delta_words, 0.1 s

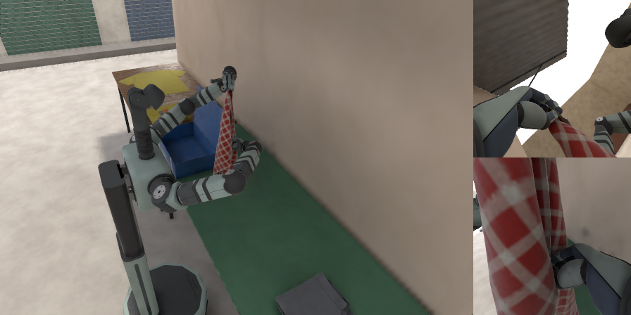R -26 871 1253, -79 58 21, 27 1 96, 0, tips 15 42 100, 20 47 105, 3 46 104, -10 44 102. L -32 566 1269, 3 48 -88, -2 88 48, 0, tips 13 -44 101, 20 -44 104, 3 -48 105, -11 -42 102. Base. Camera 1330, 1 59 80, 100 -2 0

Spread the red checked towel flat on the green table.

R right 9 up 2 near 7 cw 1 tipright 2t502517491i497487494m500495498r500500500 L right 2 away 5 ccw 2t504483490i497512494m501508496r500500500 B500500500
